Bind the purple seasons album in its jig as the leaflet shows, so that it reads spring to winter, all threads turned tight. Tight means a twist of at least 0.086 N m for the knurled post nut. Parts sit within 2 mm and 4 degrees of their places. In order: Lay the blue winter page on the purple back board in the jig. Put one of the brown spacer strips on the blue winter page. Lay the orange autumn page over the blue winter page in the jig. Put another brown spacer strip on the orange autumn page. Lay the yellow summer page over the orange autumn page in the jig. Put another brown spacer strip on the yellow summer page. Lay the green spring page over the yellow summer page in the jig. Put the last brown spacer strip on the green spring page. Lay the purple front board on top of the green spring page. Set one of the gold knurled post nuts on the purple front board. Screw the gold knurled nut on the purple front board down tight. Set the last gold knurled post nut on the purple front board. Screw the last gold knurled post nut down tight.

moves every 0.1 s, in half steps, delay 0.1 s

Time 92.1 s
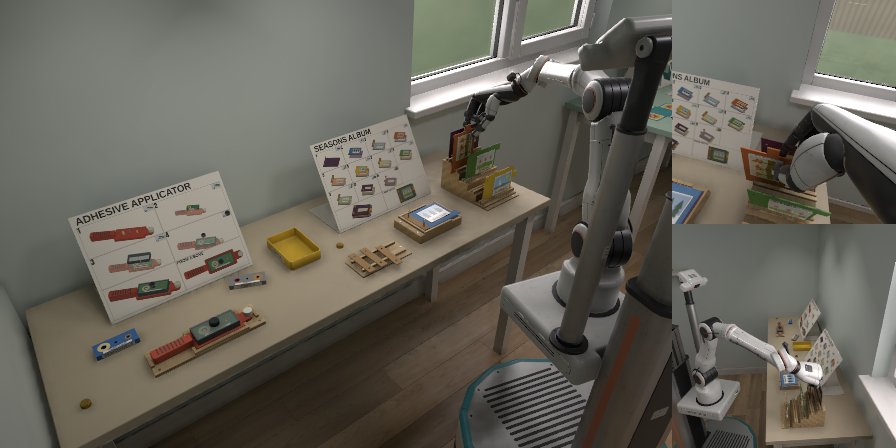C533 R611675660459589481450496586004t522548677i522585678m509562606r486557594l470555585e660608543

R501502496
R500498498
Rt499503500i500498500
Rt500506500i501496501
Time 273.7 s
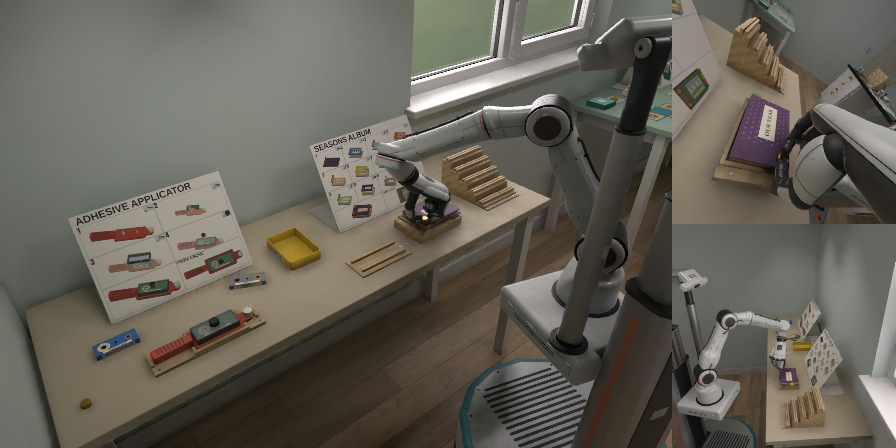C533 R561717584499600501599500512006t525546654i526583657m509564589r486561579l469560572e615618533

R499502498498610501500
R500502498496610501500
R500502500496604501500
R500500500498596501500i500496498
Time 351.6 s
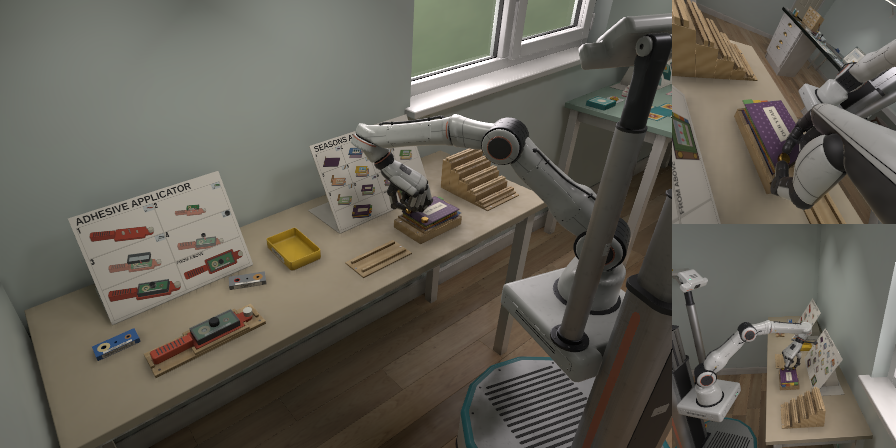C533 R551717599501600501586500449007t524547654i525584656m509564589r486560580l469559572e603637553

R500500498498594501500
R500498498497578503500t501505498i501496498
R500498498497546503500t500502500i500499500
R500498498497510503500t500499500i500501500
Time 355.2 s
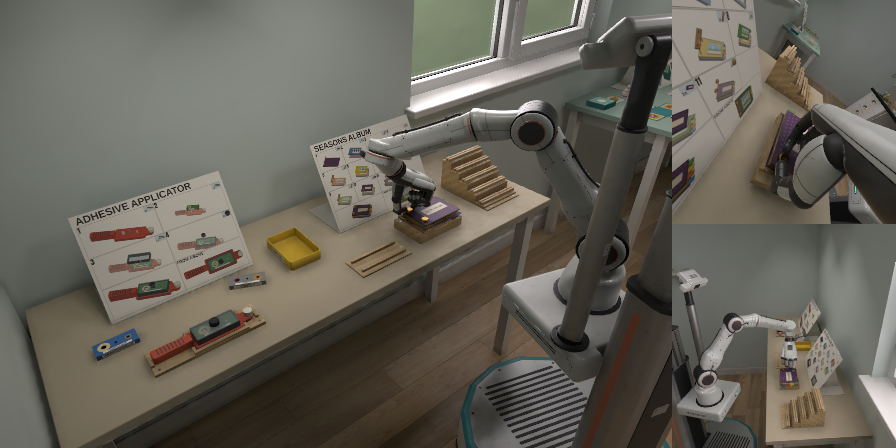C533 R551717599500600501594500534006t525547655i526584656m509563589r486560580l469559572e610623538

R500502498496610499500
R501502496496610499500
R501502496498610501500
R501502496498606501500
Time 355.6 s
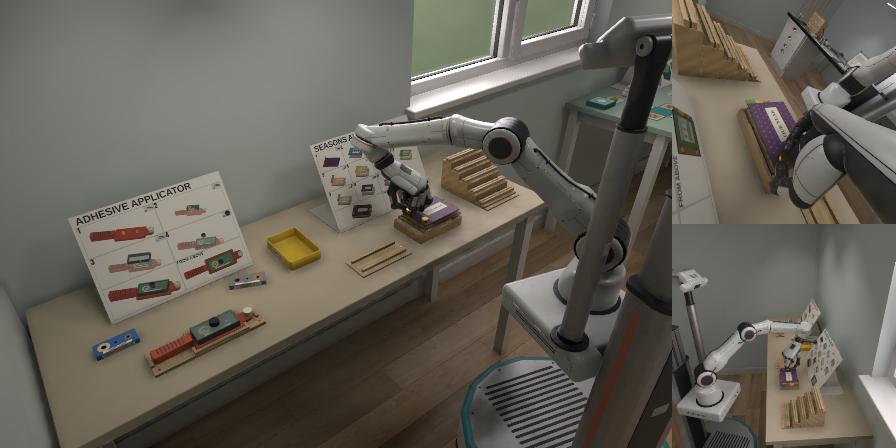C533 R551717599501600502588500453006t525547655i526584656m509563589r485560580l469559572e603637552

R500500498496596501500
R500500498497584503500i500496498m500501500r500501499
R500500498497554503500t500503499i500498499
R501500496497520503500t500499500i500501500m500499500r500499500
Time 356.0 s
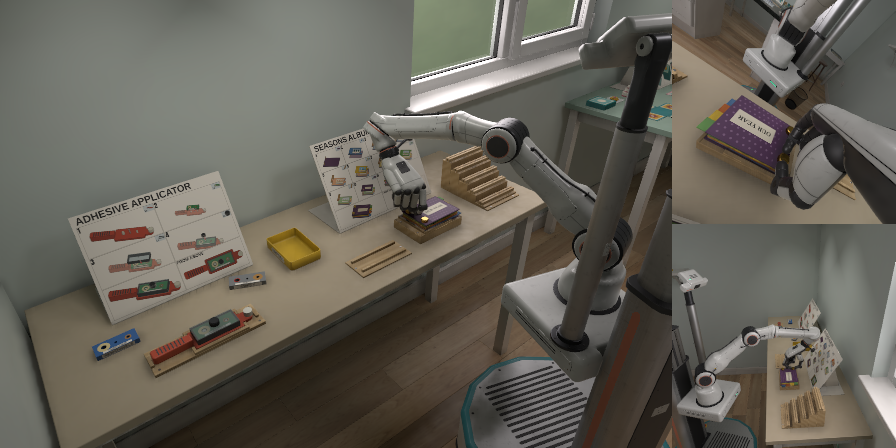C533 R550717599502600500546500411006t525546655i525584656m509564589r486561579l469559572e607638559

Rm500499500r500499500
Rt500498500i500502500
Rt500498500i500503500
Rt500496500i500504500
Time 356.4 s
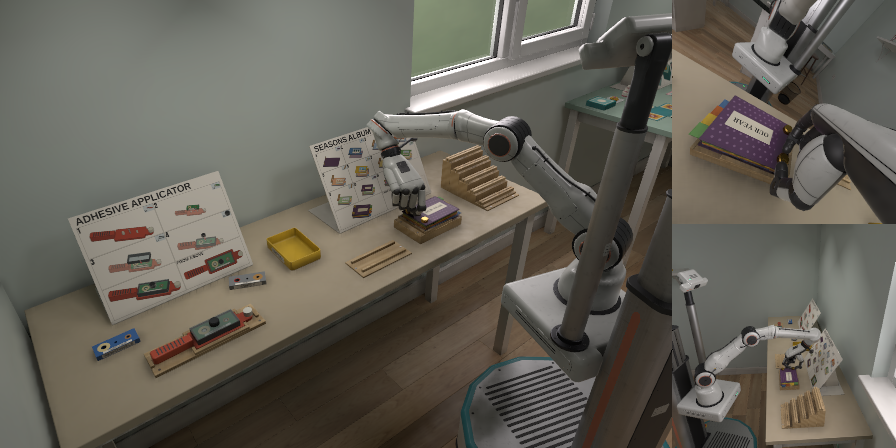C533 R550718598500600500545499411009t525544655i525586656m509563589r486560580l469559572e608638559

R502498500500498500500
R502498500500476500500
R502498499502444500500t499500500i500502500m500499507r500497504l501498505
R503498497502420500500i499501500m500498510r500498509
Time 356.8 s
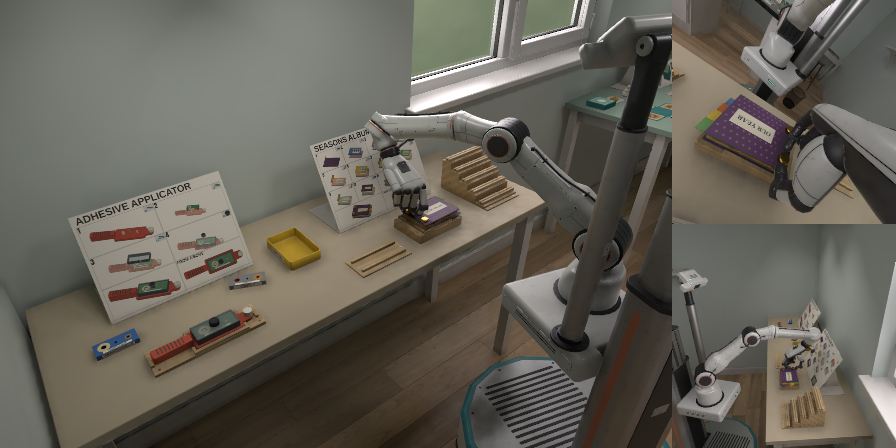C533 R550718599500600500562500422014t525541655i525590656m509562591r486559581l469558573e606639558

R503498497500406500500t500501500i499501501m500498510r500499507l501498508
R504498499500400498500m500501509r500500504
R504498501502394499500r500500503l500500504
R504498501502390499500m500500503r500500503l500500502
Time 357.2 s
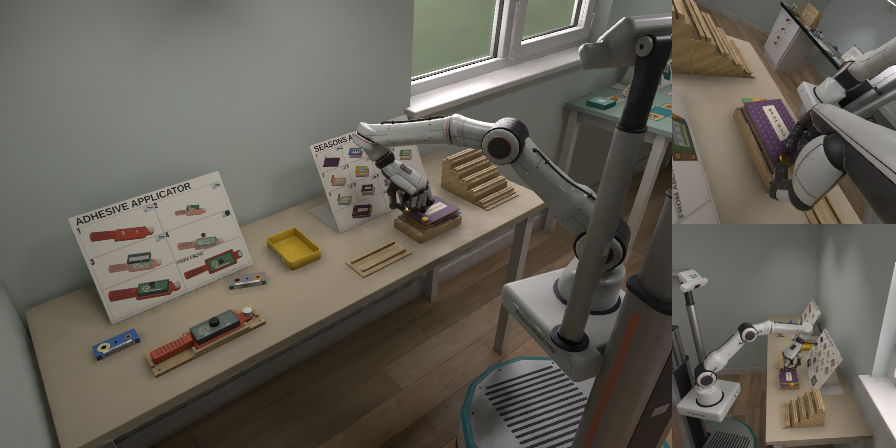C533 R551718599499600499599500485013t525542655i525591656m509562603r486557589l469556581e605632547

R504498501502388499500m500500502r500500503l500500502
R502498500502392499500r500500503
R500496500502394500500i500501500r500500503l501499501
R500496500503396503500l501499501
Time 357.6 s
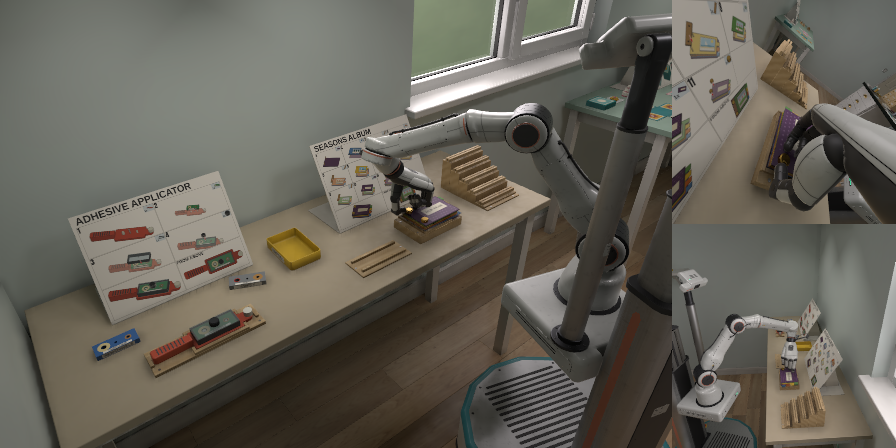C533 R551718600501600499578500563013t525542655i525591656m509561605r486557592l469556583e616618534

R502498500503396503500
R500496498501398502500
R500496498501402502500
R500496498501406502500t500503500i500498501l500500501
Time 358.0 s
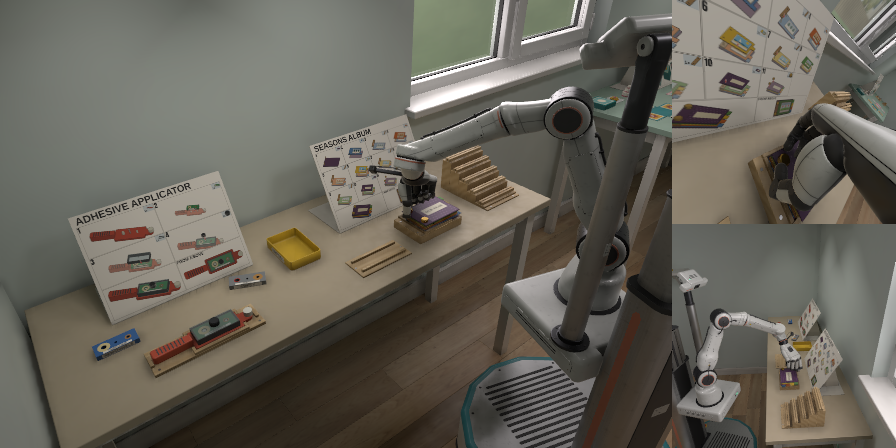C533 R550718600501600499512501599014t525542655i525591656m509562605r486557593l470555584e634607526

R500496498501416502500t500505500i500496500
R500498498501424504500i501495500
R502498500501442504500t499499500i500498500
R504496501501474504500t499500499i500499499l501500499
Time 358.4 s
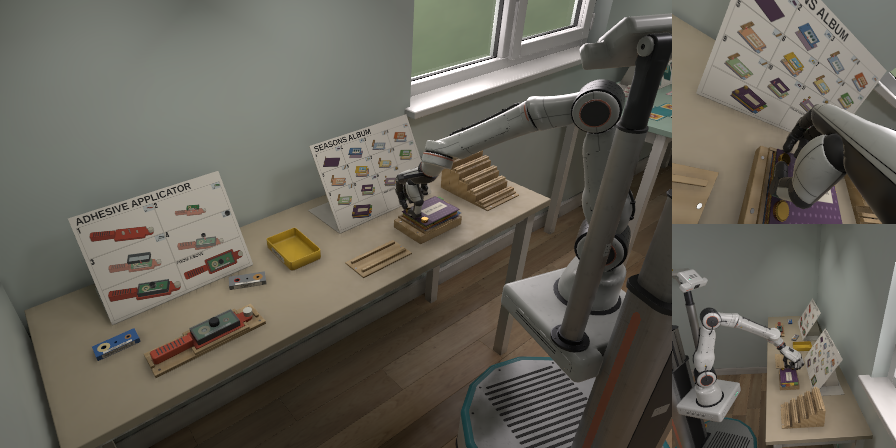C533 R550718599502600500457501590008t525545655i525587656m509562605r486557594l469555585e645604523

Rt500502498i500498498m500500496r500500496l501501497
Rt501507497i501494497m500499495l501501496
R502498500500518502500t501506498m500500495r500500496l501501496
R502498500500546500500i500497500m500500495r500500496l501501496
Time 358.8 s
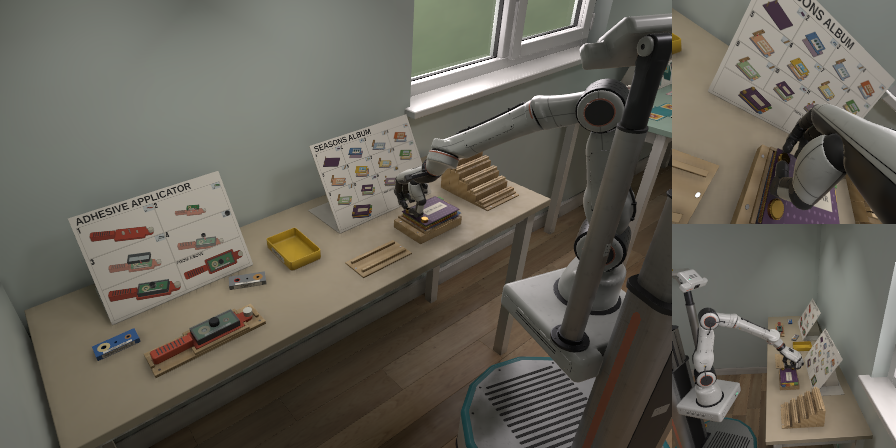C533 R550718599500600500460500591006t525546653i526585654m509561600r486557590l470556581e645604523

R502500499500570500500m500500495r500500496
R502500499500586500500t500505498i500496499m500500496r500501496l500501497
R502500499500596498500m500500496r500501496l500501497
R502500499500600498500t500506498i501495498m500500496r500501496l500501497
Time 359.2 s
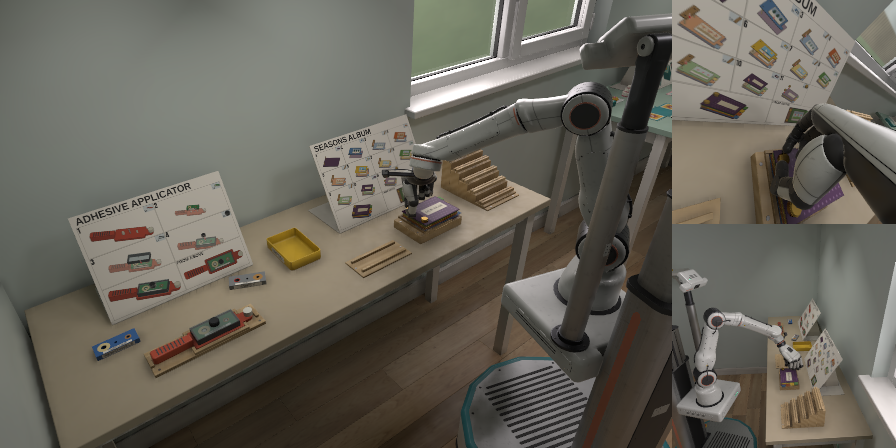C533 R550717599499600500520500598006t524546654i525585655m509561595r486558585l470558576e634607526

R502500499499600498500t501507498m500500496r499501496l500501497
R503500497499600498500m500501497l500501497
R503502497497604497500m500502498r499502498
R503502497497606497500
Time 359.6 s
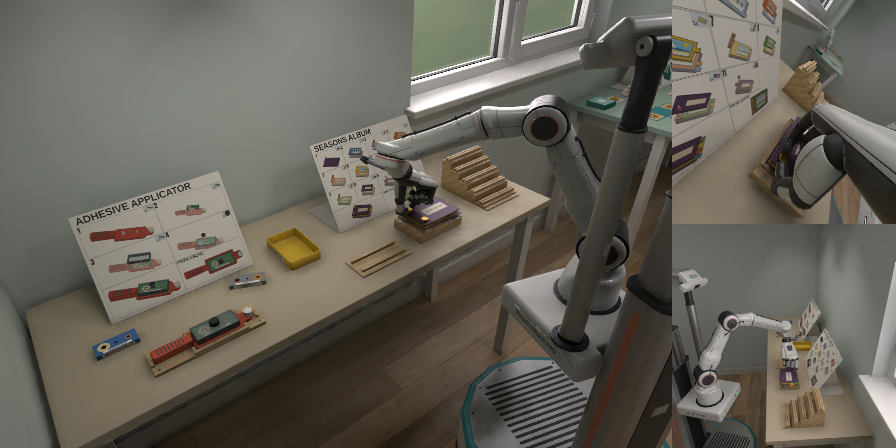C533 R551717599499600501583500556006t524547655i526584655m509563590r486559581l469559573e615618534

R500502498497610497500
R501502496498610500500m500501499r500502499
R501502496498610501500
R501502496498608501500
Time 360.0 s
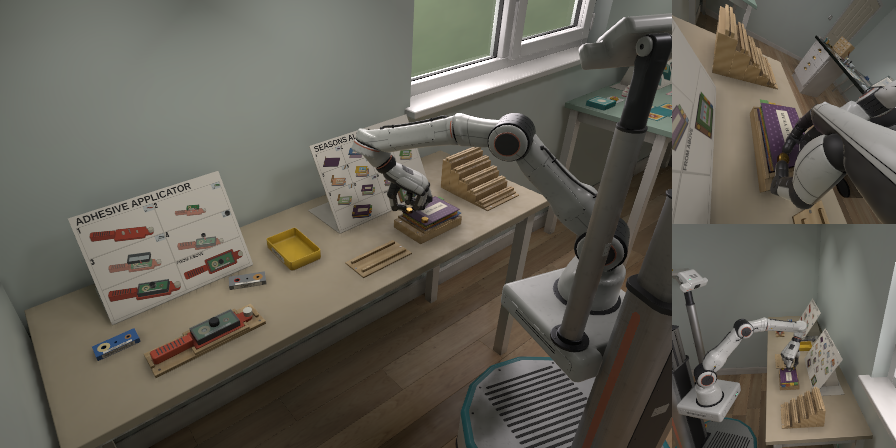C533 R551717599500600501597500477006t525547655i526584655m509564589r486561580l469559572e604633548

R500502498496610501500
R500500498496598501500
R500500498498586501500
R501500496498560501500t500503499i500498499
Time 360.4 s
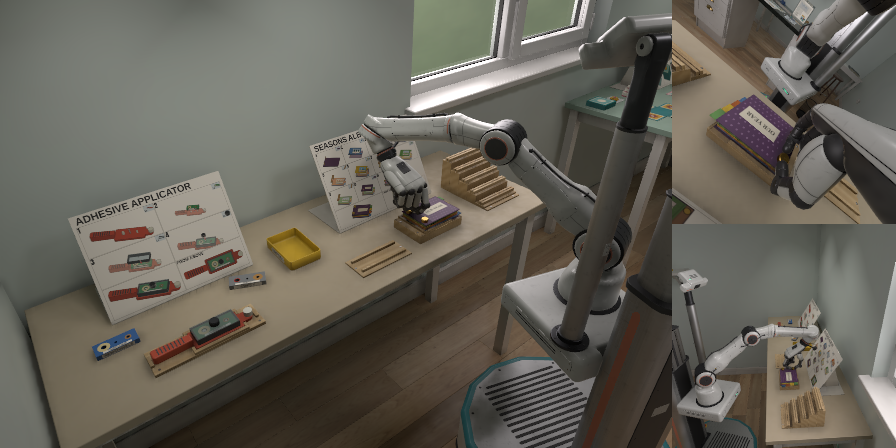C533 R551717599502600501556500417007t525547654i526584655m509564589r486561580l469559572e606639558

R501500496497526503500t501500500i500500501
R501500496499486504500t500499500i500501500
R503500497499450504500t500498500i500502500
R502500499500424502500t500498500i500503500
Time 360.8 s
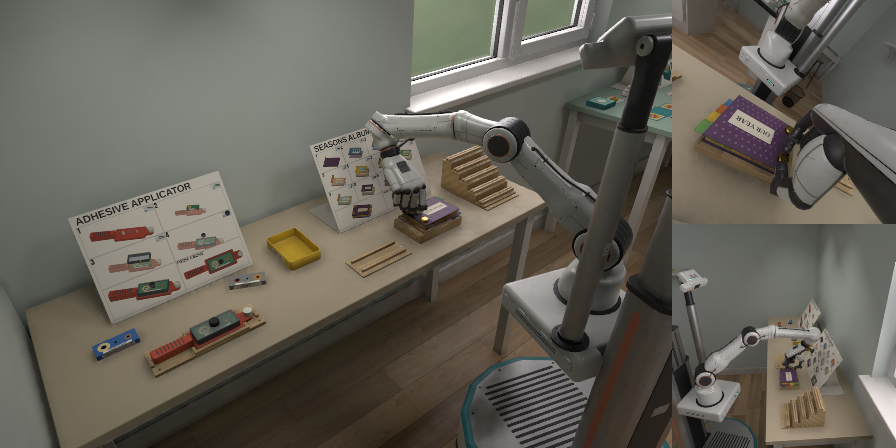C533 R551718599500600500560500420009t525545654i526585655m509564589r486561580l469559572e606638558

R502500499500408500500t500497500i500504500
R502500499500400498500
R502498499502394499500i499502500m500498507r500497504l501498505
R502496499502390499500i499502501m500497510r500498505l500498504
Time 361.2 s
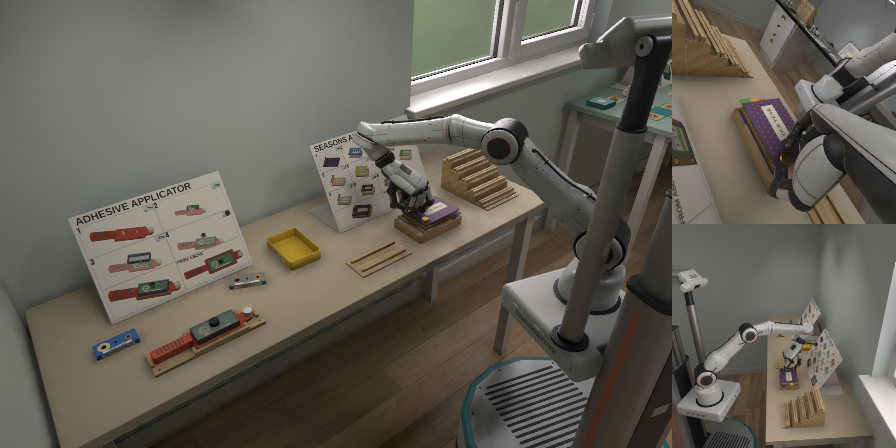C533 R551718599500600499598500481013t525542654i525589655m509563590r486560581l469559573e604633548

R502496499502388499500m500499512r500497509l501497508
R502496500502390499500m499500509r500500506
R502496500502394500500r500500505l500500504
R502496499502396500500r500500503l500500502
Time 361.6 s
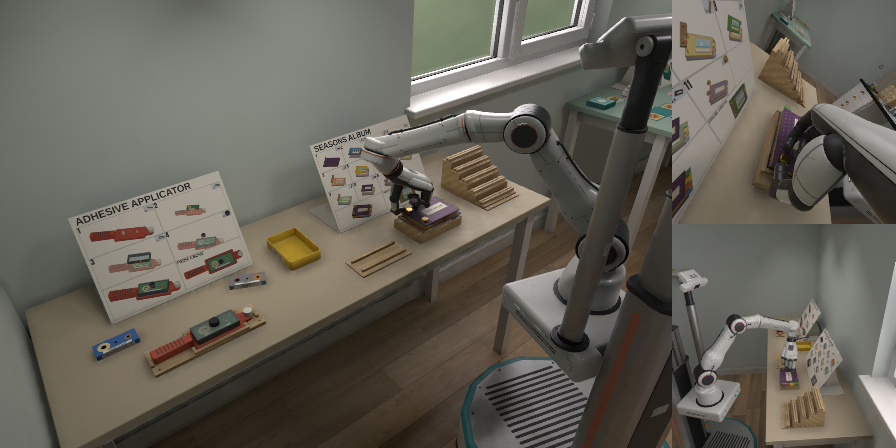C533 R551718600501600499580500560013t525542654i525591656m509562603r486558589l469556581e615618535

R502496499502396500500m500500501l500500502
R500496498501398502500i500500501r500499502
R500496500501402502500l501500501
R500496498501406502500t500502500i500499500m500500501r500499502l501500502
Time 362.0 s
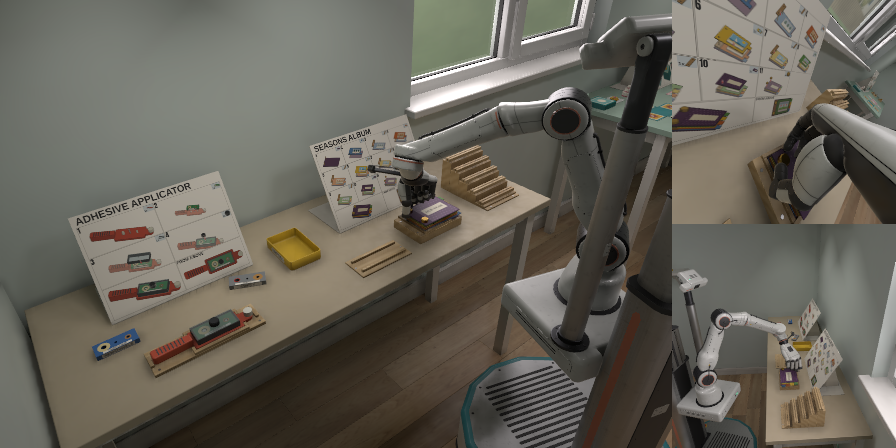C533 R551718600502600499516501599013t525542654i525591657m509561604r486557592l469556583e633608527

R500498498501412504500t499505500i500495500
R500498498501420504500
R502496499501438504500t499499500i500495500
R504498501501466502500t500500499i500499499
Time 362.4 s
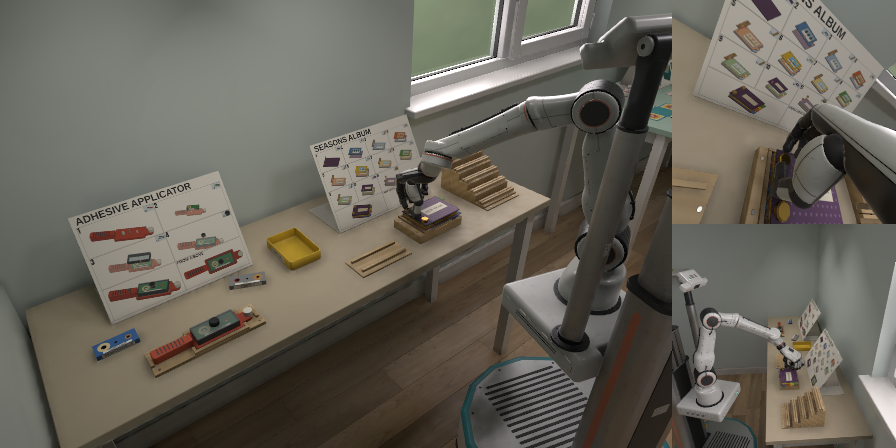C533 R550718599502600500458501591008t524545655i525587657m509561605r486557594l470556585e645604523

Rt500502499i500499499m500501498r500501497l500500497
Rt501505498i501497498m500500496r500500496l501500496
Ri501496499m500500495r500500496
Rt500504499m500500495r500500496l501501496
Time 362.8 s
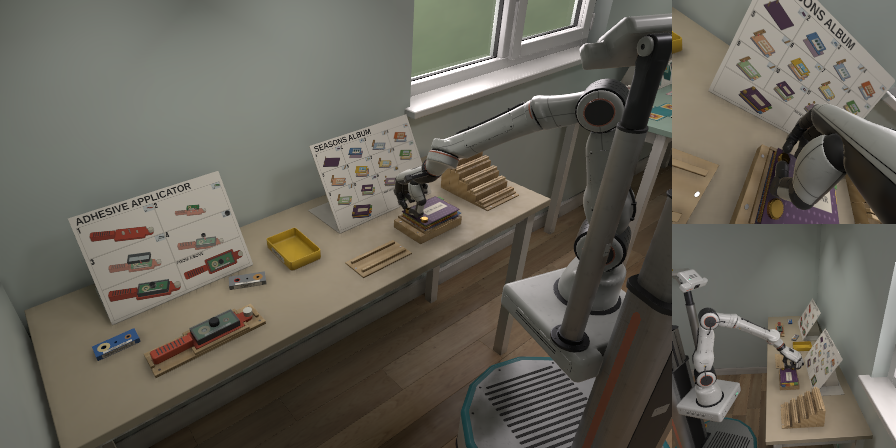C533 R550718600501600500455500589006t525546654i526585655m509561601r486557590l470556581e646604523

Rt500504499i500497499m500500496r500500496
R502498500500502502500t500505499i500496499m500500496r500501496l500501497
Rt500506498i500495498m500501496r500501497l500501497
R502498500500508500500t501507498i501494498r499501497
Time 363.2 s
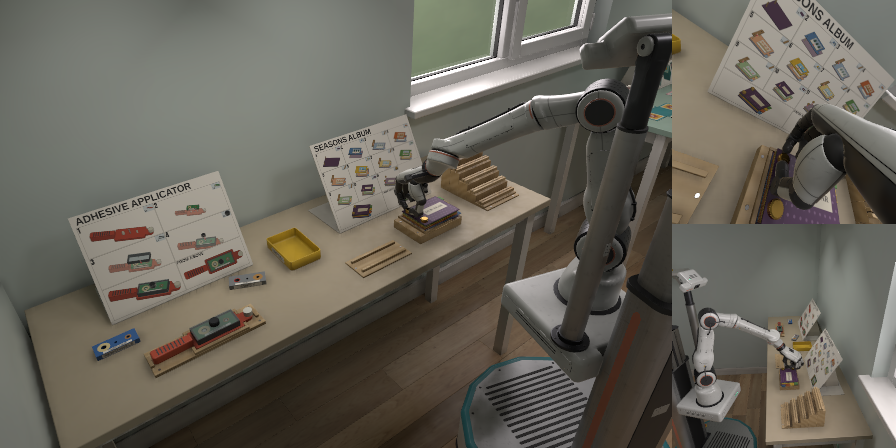C533 R550718600500600500455500589006t524546654i525584656m509562595r486558585l470557577e646604523

R502498500500530500500t501508497m500501497r499501497l500501497
R502500499500550500500t501509497i501493498m500501497
R502500499500560500500t501510496i501493497m500501497r500502498l500501498
R502500499500564498500i501492497m500501497r500502498l500501498
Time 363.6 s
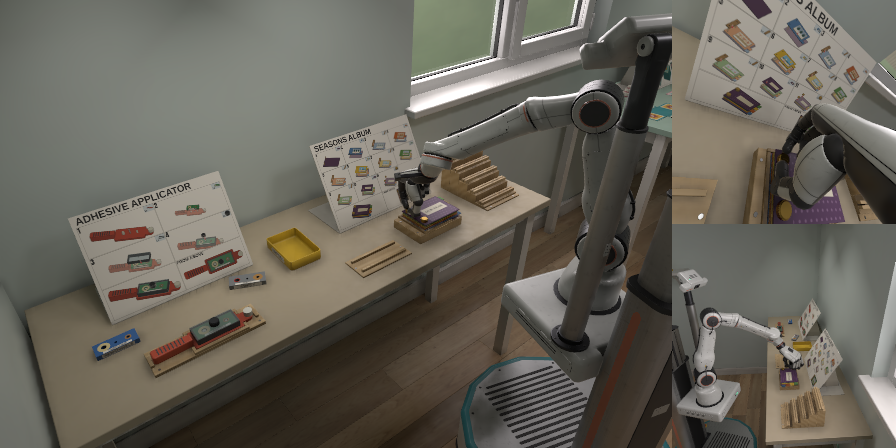C533 R550717600499600500486500599006t524547655i525584656m509564591r486559582l469558574e641605524

R502500499499564498500r500502498
R502500499499564498500
R502500499500564498500
R503500497500564498500
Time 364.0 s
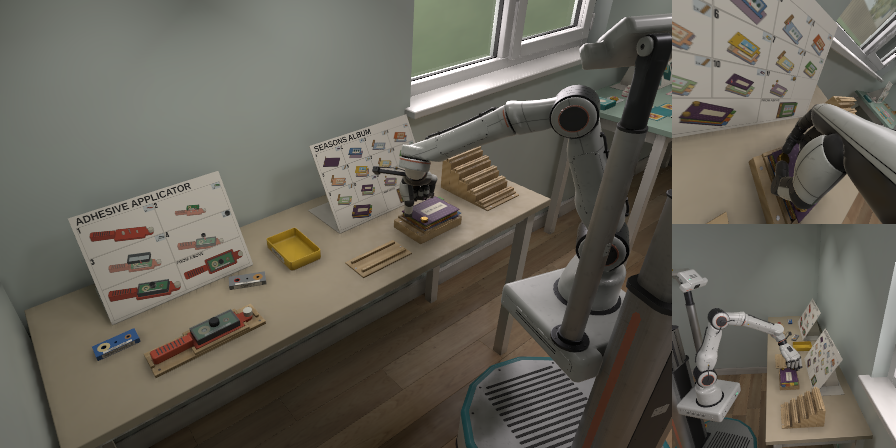C533 R551717600500600500535500594006t524547655i525584656m509564590r486560580l469559573e630609527

R503500497498564500500r500501499
R502500499498564500500
R502500499499562498500
R502502499499562498500
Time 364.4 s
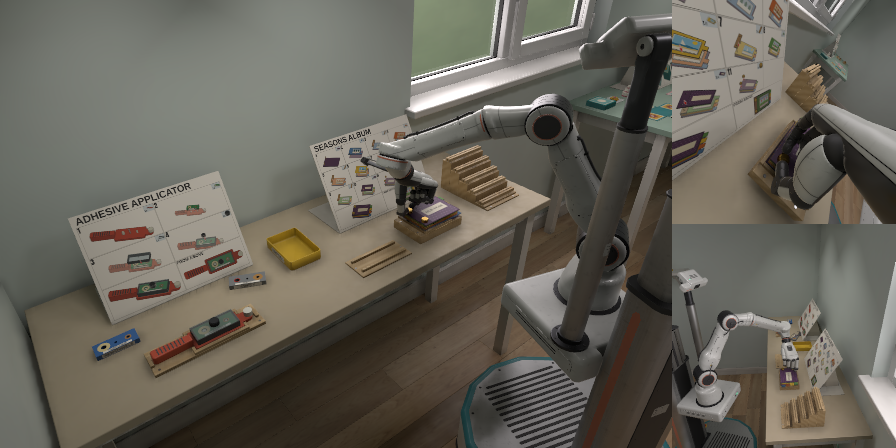C533 R551717599500600501574500567006t524547655i525584656m509564590r486561580l469559573e618616533

R502502499498564500500
R503500497498564500500
R501500496498564500500
R501502496498562500500
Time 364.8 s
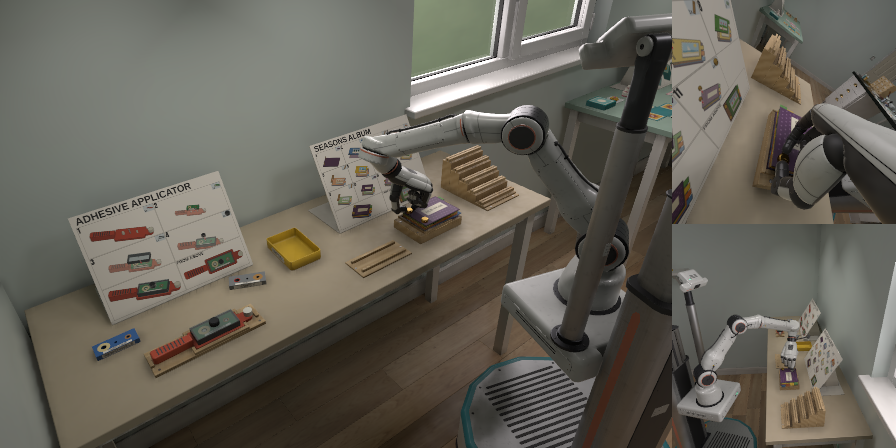C533 R551717599501600501597499524006t524547655i525584656m509564590r486561580l469559573e608625540

R501500496498562501500
R501500496498564501500
R501500496498564501500
R501500496498564501500
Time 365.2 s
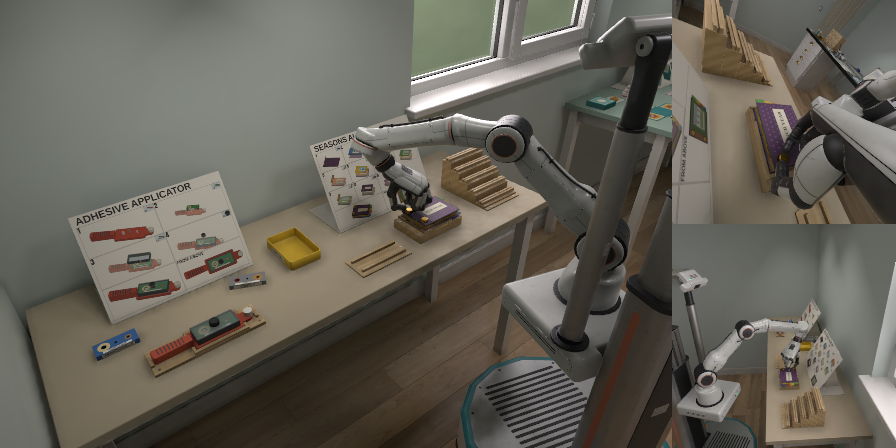C533 R551717599501600501597500477006t524547655i525584656m509564590r486561580l469559573e604634548

R501500496498564501500
R500500498498564500500
R500500498498564500500
R501500496500564502500
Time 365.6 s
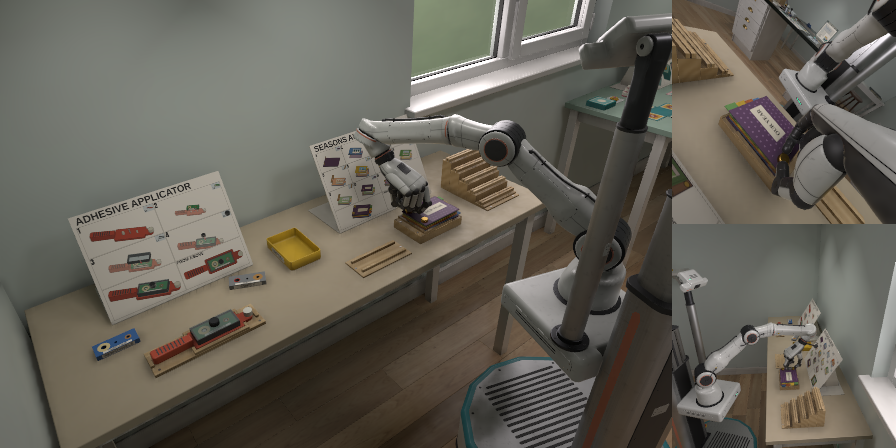C533 R551717599502600500575499434006t523547655i525584656m509564590r486561580l469559573e604640556

R501500496499564504500
R500498498499558504500
R500498498500534502500t504511496m500500499
hold
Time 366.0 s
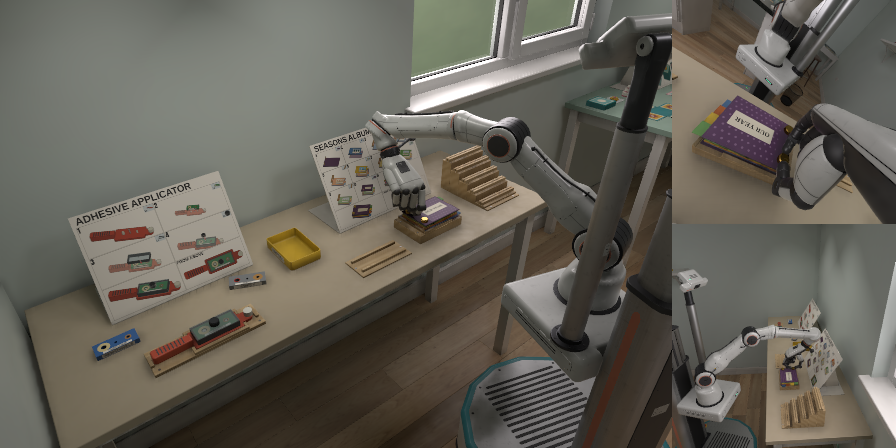C533 R550717599501600500544500410006t522547654i525584656m509564589r486561580l469559573e608638559

R502500499
hold
R502498499500500500500
hold
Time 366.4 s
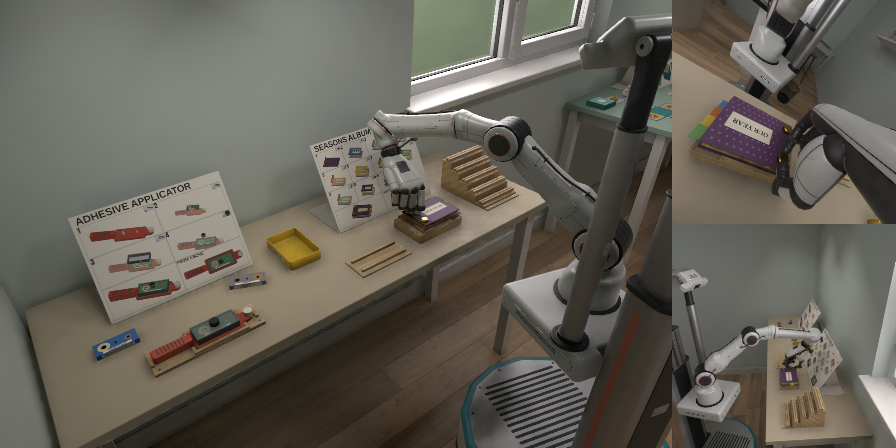C533 R550717599501600500544500410006t523547655i525584657m509564589r486561580l469559573e608638559

hold
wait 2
R502498499500516500500
R502498499500528500500
R502498499500522500500
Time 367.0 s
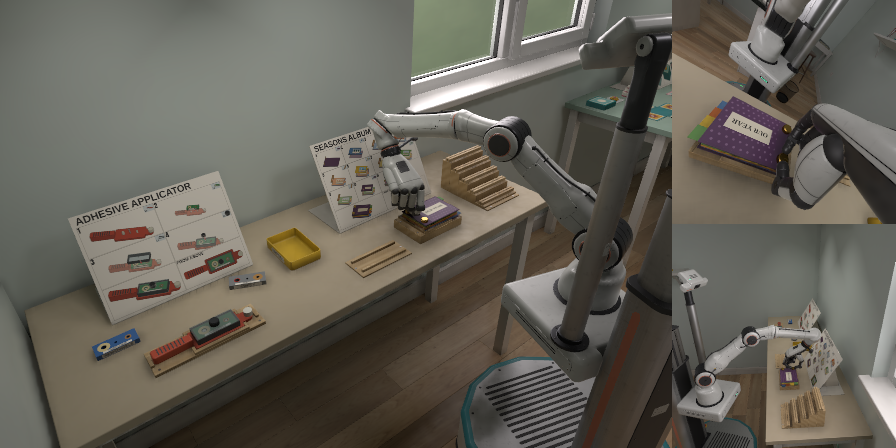C533 R550717599502600500537499407006t523547655i525584656m509564589r486561580l469559573e609637560

hold
hold
hold
R502498499500500500500
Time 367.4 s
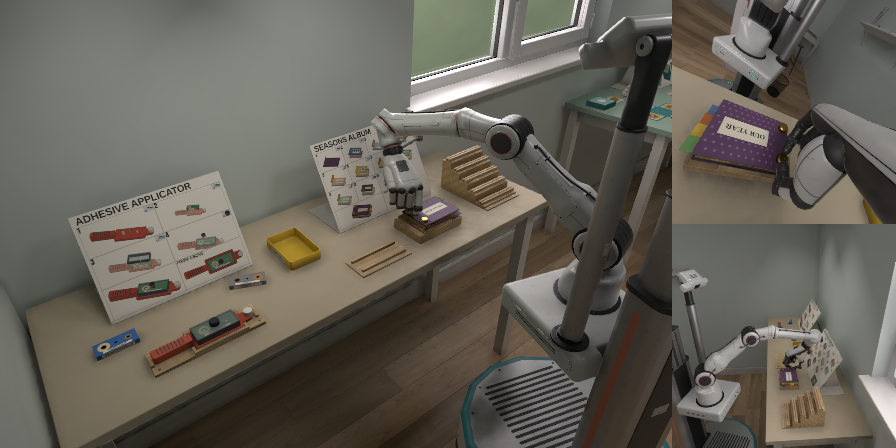C533 R550717598502600500531499405006t523547655i525583656m509564589r486561580l469559573e609637560

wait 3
Rt503507497i500496498
Rt500501500i500499500
Rt500499500i500501500
Rt500498500i500502500
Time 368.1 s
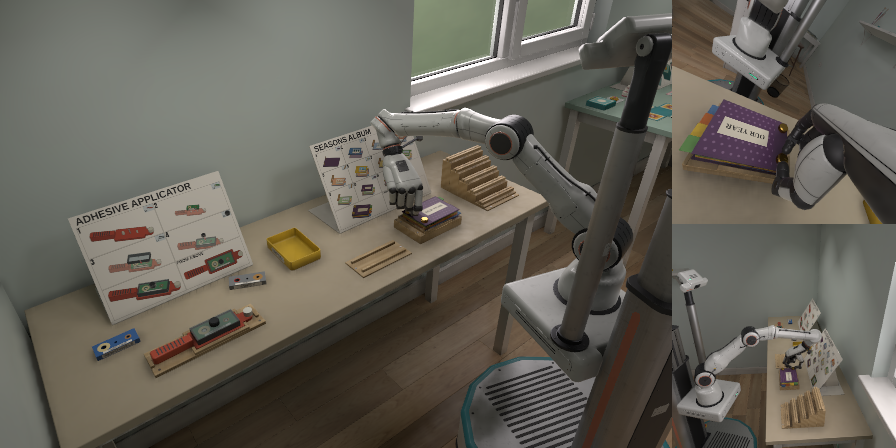C533 R550717598502600500531499405007t522546655i525583656m509564589r486561580l469559573e609637560

Rt500498500i499503500
Rt500497500i499503500
Rt501495500i499505500m500499505r500498503l501498503
Rt501497500m500498510r500496505l501497504
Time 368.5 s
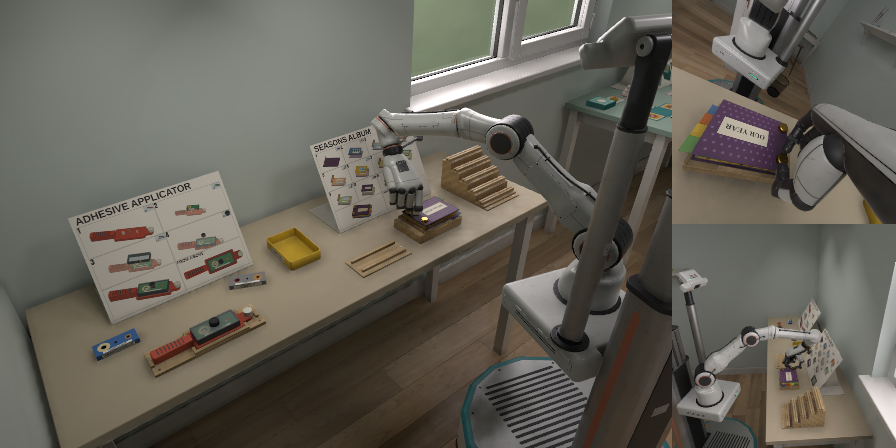C533 R550717598502600500531499405011t522543655i525587656m509564589r486561580l469559573e609637560

Rt502499500m500497511r500495506l501497508
Rt501501500i500502501m500499510r500499508l500499505
Ri500501500m500500506r500500506
Rr500501505l501500502
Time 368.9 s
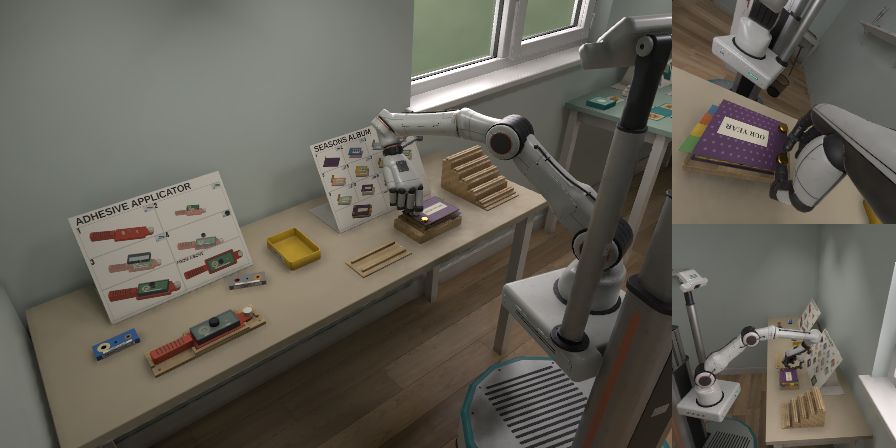C533 R550717598502600500531499405014t524541655i525591657m509561602r486557589l469556580e609637560

Rm500501502r500500503l501500502
Rr500500503l501500502
Rl500500503
Rm500500501
R504500499
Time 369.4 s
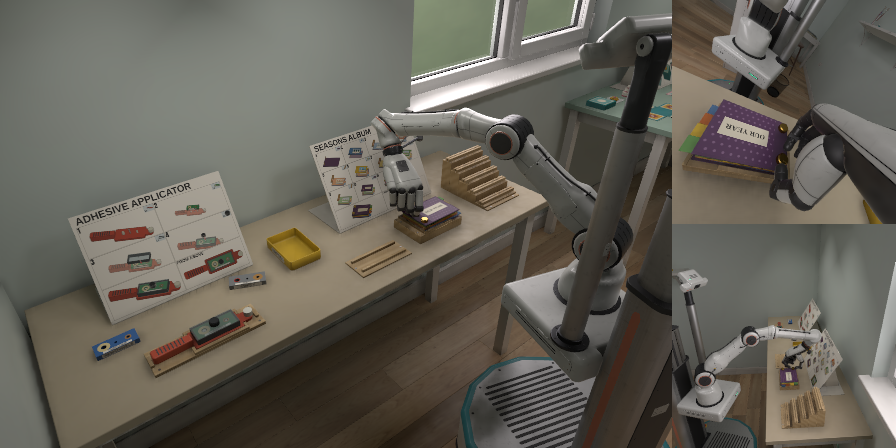C533 R550717598502600500531499405014t524542655i525591656m509562605r486557594l470556584e609637560

R504502499501488502500
R504500499501456502500
R502498499500430500500
R502500499500416498500
